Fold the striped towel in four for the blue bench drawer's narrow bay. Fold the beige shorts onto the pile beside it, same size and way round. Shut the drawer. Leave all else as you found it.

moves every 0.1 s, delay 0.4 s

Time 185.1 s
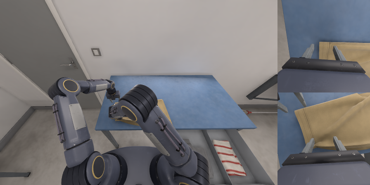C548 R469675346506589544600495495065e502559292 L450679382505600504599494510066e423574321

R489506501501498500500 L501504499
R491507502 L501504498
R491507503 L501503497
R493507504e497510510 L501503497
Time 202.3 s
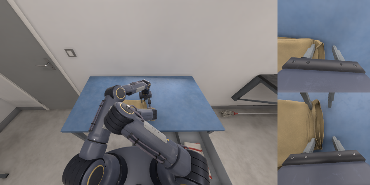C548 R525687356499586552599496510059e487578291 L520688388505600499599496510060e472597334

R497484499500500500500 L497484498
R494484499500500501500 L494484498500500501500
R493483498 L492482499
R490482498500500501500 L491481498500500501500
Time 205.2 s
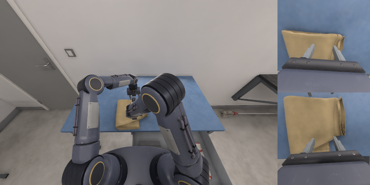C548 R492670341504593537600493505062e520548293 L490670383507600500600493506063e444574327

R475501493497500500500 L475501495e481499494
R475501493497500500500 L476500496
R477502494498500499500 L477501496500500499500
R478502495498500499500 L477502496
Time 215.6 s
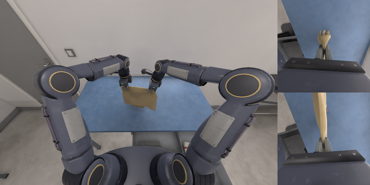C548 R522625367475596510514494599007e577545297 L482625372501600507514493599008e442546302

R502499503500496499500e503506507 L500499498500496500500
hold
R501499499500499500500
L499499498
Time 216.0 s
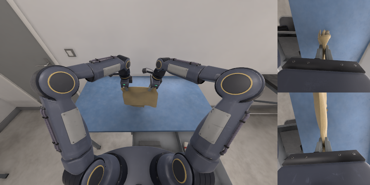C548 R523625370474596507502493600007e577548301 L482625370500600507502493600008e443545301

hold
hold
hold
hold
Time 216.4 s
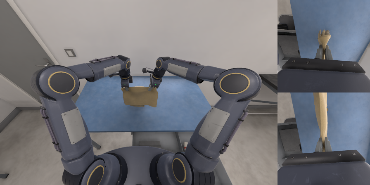C548 R523625370474596506500494600007e578549302 L482625370500600507500493600008e443545301

hold
hold
hold
hold
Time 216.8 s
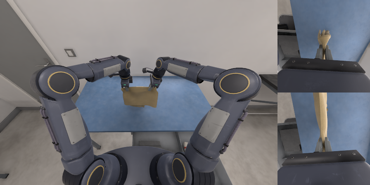C548 R523625370474596506500494600007e578549302 L482625370500600507500493600008e443545301

hold
hold
hold
hold
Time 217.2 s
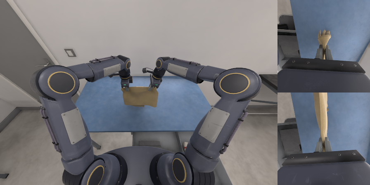C548 R523625370474596506500494600007e578549302 L482625370500600507500493600008e443545301

hold
hold
hold
hold
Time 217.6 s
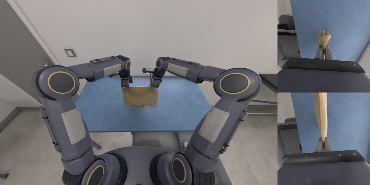C548 R523625370474596506500494600007e578549302 L482625370500600507500493600008e443545301

hold
hold
hold
hold
hold
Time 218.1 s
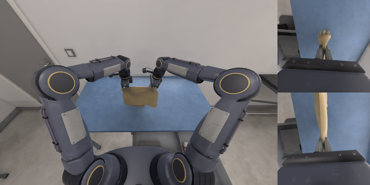C548 R523625370474596506500494600007e578549302 L482625370500600507500493600008e443545301

B496498500
B488494500
B478489500
B468484500
B458480500
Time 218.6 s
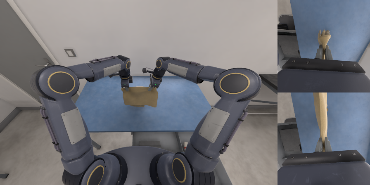C548 R523625370474596506500494600007e578549301 L482626370500600507500493600008e444545301

B451476499
R501499498 B445474499
B442472500
B438470500
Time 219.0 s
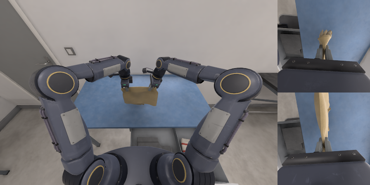C548 R523625370474596506500494600007e578549300 L482626369500600507500493600008e443545300

B439470499
B438470499
B443472499
L499500501500499500500 B447474500
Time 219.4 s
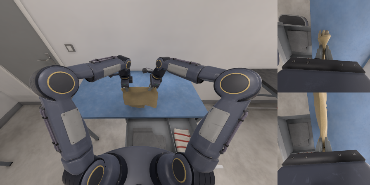C548 R523625370474596506500493600007e578549302 L482625370500600507500493600008e443545301

B453478500
B461481500
B470485499
B480490500
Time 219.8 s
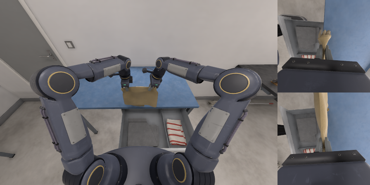C548 R523625371474596506500493600007e578549302 L482625370500600507500493600008e443545302

hold
L497500500
hold
hold
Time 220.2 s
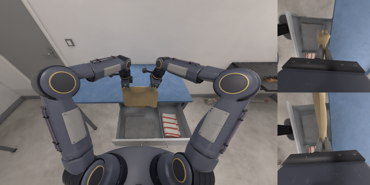C548 R523625371474596507500493600007e577549303 L482625371500600507500493600008e443545303

hold
hold
hold
hold
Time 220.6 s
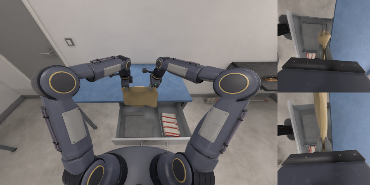C548 R523625370474596506500494600007e578549301 L482626370500600507500493600008e444545301

R500499499
hold
hold
hold
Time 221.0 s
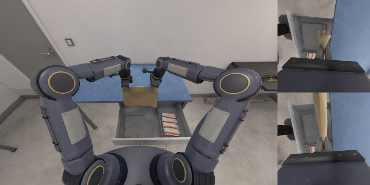C548 R523625370474596506500493600007e578549302 L482626370500600507500493600008e443545301

hold
hold
hold
hold
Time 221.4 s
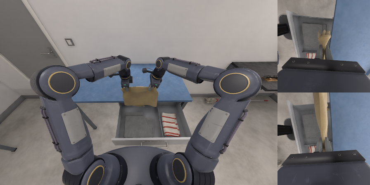C548 R523625370474596506500493600007e578549302 L482626370500600507500493600008e443545301

hold
hold
hold
hold
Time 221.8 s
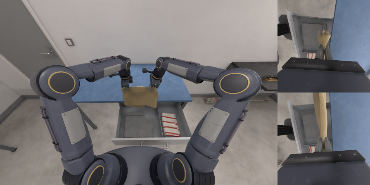C548 R523625370474596506500493600007e578549302 L482626370500600507500493600008e443545301

hold
hold
hold
hold
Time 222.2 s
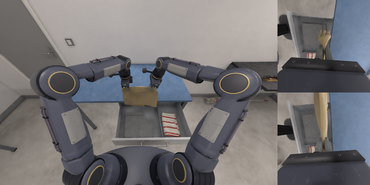C548 R523625370474596506500493600007e578549302 L482626370500600507500493600008e443545301

hold
hold
hold
hold
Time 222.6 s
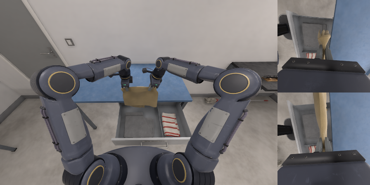C548 R523625370474596506500493600007e578549302 L482626370500600507500493600008e443545301

hold
hold
hold
hold
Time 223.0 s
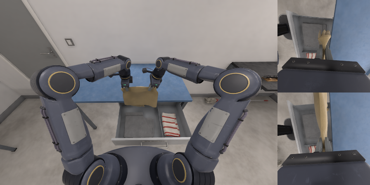C548 R523625370474596506500493600007e578549302 L482626370500600507500493600008e443545301

hold
hold
hold
hold
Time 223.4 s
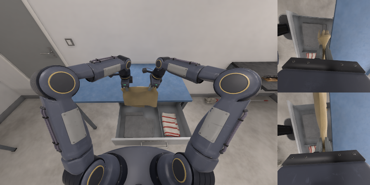C548 R523625370474596506500493600007e578549302 L482626370500600507500493600008e443545301

R499507500 L499507500
R498515502 L498515502
R498521503 L497521503
R498522504 L497522503
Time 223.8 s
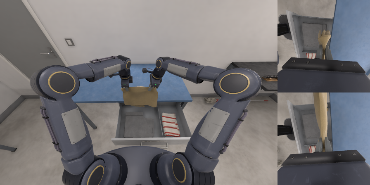C548 R523625370474596506500493600007e578549302 L482626370500600507500493600008e443545301

R499523503501499500500 L497523502
R499524503 L497524503
R499526504 L498526504
R498529505 L498529505
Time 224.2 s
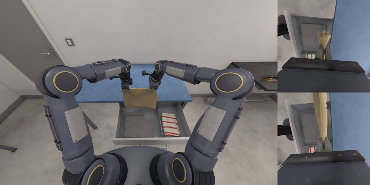C548 R522633372474596506500494600007e577551305 L481634372500600507500493600008e444547304

R499531506 L498531505
R499533506 L498533505
R499534505 L498534505
R499534504 L498534505501499500500
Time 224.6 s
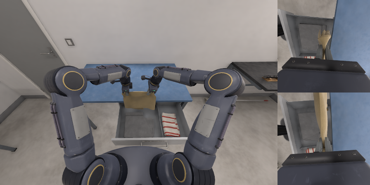C548 R521645374474596506499493600007e577556311 L481645374500600507500493600008e445551309

R499532503 L498532504e501518516
R499528502 L499528502
R500526501502500500500 L499526500501500500500
R501522499503500500500 L499522499503500500500
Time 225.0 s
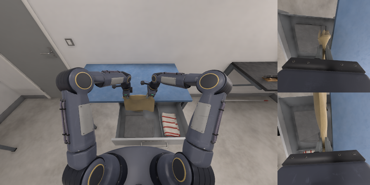C548 R521659377474596506499493600007e575563317 L480660376500600507499493600008e448557315

R501519497504500500500 L500519498504500500500
R500518497504500500500 L499518497504500500500
R500517495505499500500 L499517495505500500500
R500515493506499500500 L500515492506500500500
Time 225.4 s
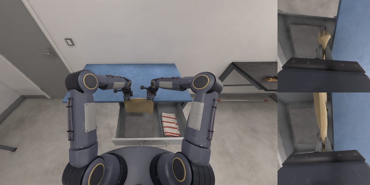C548 R521671377474596508499491600007e574568321 L480671377500600509499491600008e448563320

R500513489507500500500 L500514488507499500500
R501513486507500500500 L499513486507499500500
R501513485507500500500 L499513485507500500500
R501513485507500500500 L500513484507500500500
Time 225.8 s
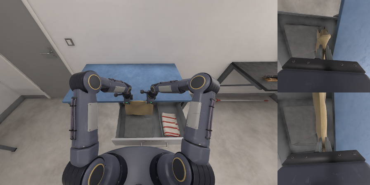C548 R521678376474595515499485599007e573569322 L480679375500599515499485599008e451563321

R500513484506500499500 L500513484506500500500
R500513482505500499500 L500513482505500500500
R500513481505500500500 L500513481505500500500
R500513481505500500500 L500513481505500500500
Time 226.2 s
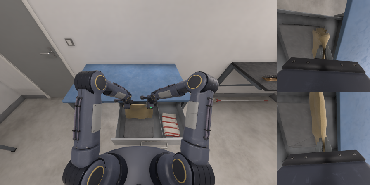C548 R521684371473593524499475597007e568566322 L480685370500597525499475597008e459561319

R500513481505500500500 L500513481505500501500
R500512483505500500500 L499512483505500501500
R501512483 L499512484e536514493
R501512485502500499500 L499512485502499500500e524513497
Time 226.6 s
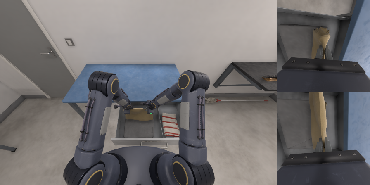C548 R521690363474592530499468595007e555564322 L480691362500595532499468595008e475562316

R501512486 L499512485
R500512486501500500500 L499512486501500500500
R501511486501500500500 L500511486
R501510488 L500510488501500500500
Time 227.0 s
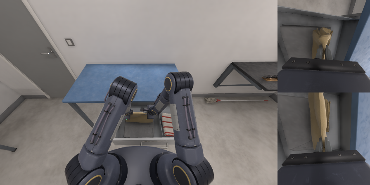C548 R521696357474590535499464593007e542566323 L480697356500593536499464593008e491567313

R500506492 L499506492
R500501497501500500500
L500500499
hold
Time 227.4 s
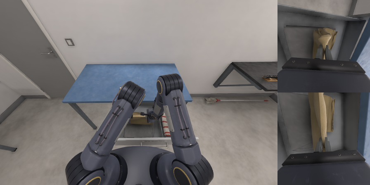C548 R521701351474590535499463593007e535570324 L480701351500593537499463593008e498573311

R501499499
hold
R500500498 L499500498
R500505494499500500500 L499505494500500500500
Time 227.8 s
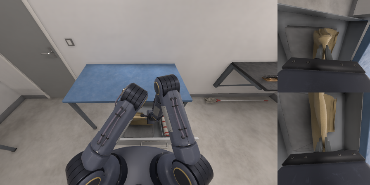C548 R521702351474590536499463593007e534571324 L480702350500593537499463593008e499574311

R500510490 L499510490499500500500
R501513488498500500500 L500513488498500500500
R501513488498500499500 L500513488498500500500e499510507
R500513488498500500500 L500513488498500500500e499511507
R500512488497500500500 L499512489497500500500e501511505
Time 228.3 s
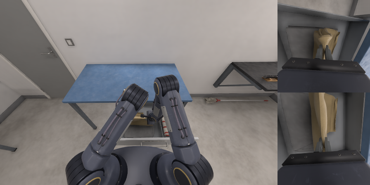C548 R521704349474590535499464593007e533573325 L480704348500593536499464593008e501576311

R500512489497500500500 L500512489497500500500e501511505
R501512489496500500500 L500512489497500500500e497510507
R500512489496500500500 L499512490496500500500e497509507
R500512489496500499500 L500512490496500500500e497510507
